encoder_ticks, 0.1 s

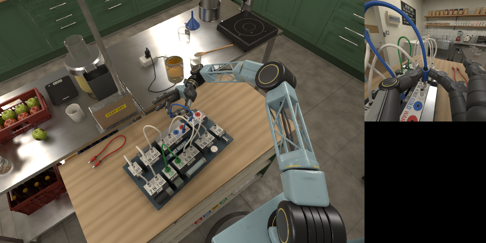R joints 34 80 47 67 22 96 -34, 743 88 202, -49 87 -7, 87 49 1, 9, tips 0 -16 175, 30 97 176, 0 16 177, -30 95 176. Torso joints 617. Base. Camera 121 306 1087, 51 -22 -83, -48 -87 -7
2434,2958,2585,2805,2294,3139,1660,9,0,-16,175,30,97,176,0,16,177,-30,95,176,617,0,0,2048

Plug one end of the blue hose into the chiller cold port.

2425,2983,2576,2785,2285,3144,1650,0,0,14,158,30,96,176,0,-30,148,-30,95,176,617,0,0,2048
